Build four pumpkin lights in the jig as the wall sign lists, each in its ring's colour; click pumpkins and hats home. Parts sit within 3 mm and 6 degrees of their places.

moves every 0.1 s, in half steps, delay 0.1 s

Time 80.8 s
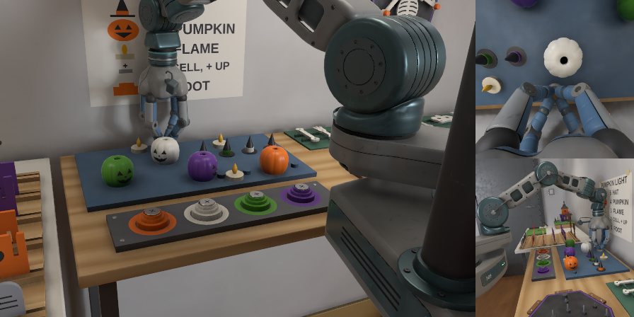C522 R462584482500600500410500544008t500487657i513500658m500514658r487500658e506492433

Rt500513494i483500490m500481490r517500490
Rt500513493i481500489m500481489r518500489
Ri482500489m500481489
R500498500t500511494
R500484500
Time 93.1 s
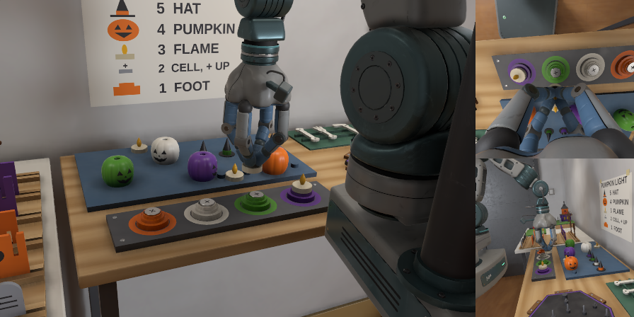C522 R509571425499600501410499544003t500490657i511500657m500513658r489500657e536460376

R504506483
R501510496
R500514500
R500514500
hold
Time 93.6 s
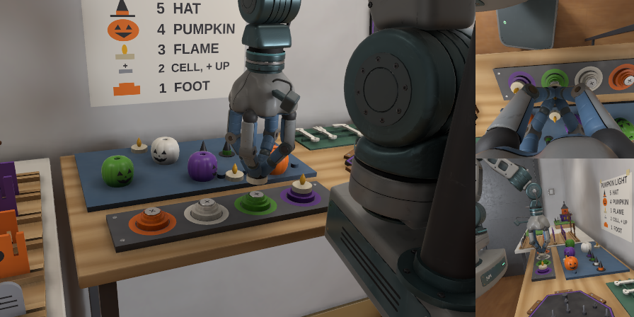C522 R510573419500600500410500544003t500490657i511500657m500513658r489500657e537459373

hold
hold
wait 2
R502510501
R502520501
R500524500
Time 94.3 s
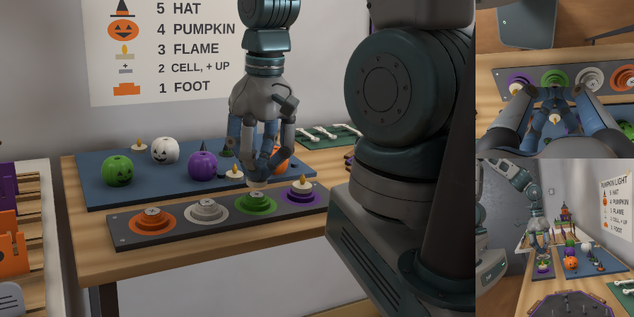C522 R510575419500600500410500544003t500490657i511500657m500513658r489500657e536460374

R500524500
R501522498e493510507
R500518500
R501510498
hold
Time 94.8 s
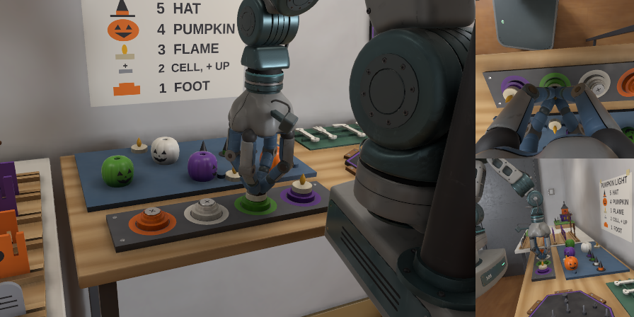C522 R510580419500600499410500544003t500490657i511500657m500513658r489500657e534462378

R500502500
R500500500
R500500500
hold
Rt500511494i483501490m500480488r517501490
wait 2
Rt500506497i491501495m500490494r509501495
Rt500501500i501500500m500501500r500500499
Rt500498500i502500500m500502500r498500500
Rt500496500i504500500m500504500r496500500
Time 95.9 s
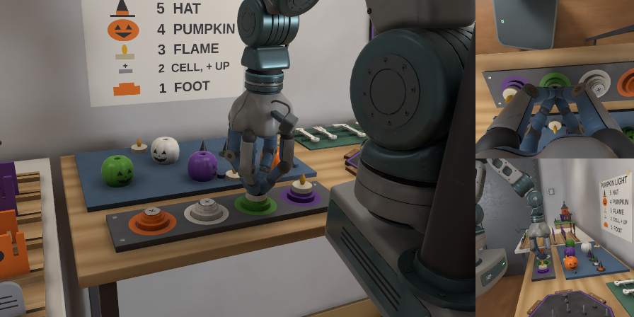C522 R510580419500600500410500544005t500489658i512500657m500513658r488500657e534462378

Rt500491500i507500500m500507500r493500500
Rt500491500i508500500m500507500r493500500
Rt500495500i505500500m500503500r496500500
Ri502500500
R500492500
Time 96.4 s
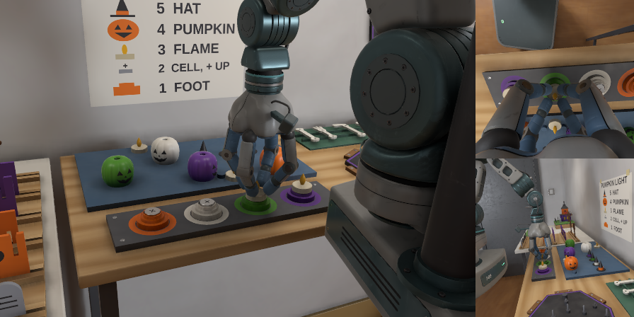C522 R510581419500600500410500544021t500480658i520500657m500521658r480500657e534462378

R500478500
R498468506
R496466514500504500500
R487476537500508500500
R475490567500516500500
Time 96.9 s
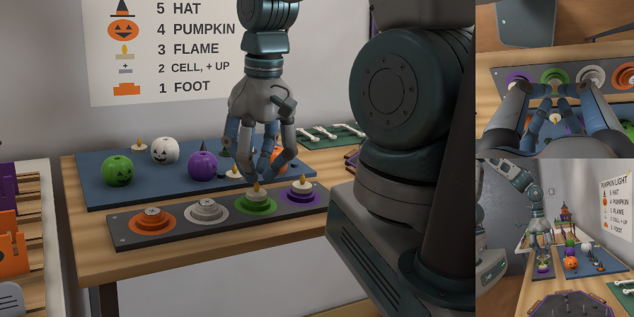C522 R509574421500600500411500546020t500480658i520500657m500520658r480500657e536460375

R467500591500520500500
R464502598500522500500
R469502583500518500500
R478506559502514501500
R487510534502508501500
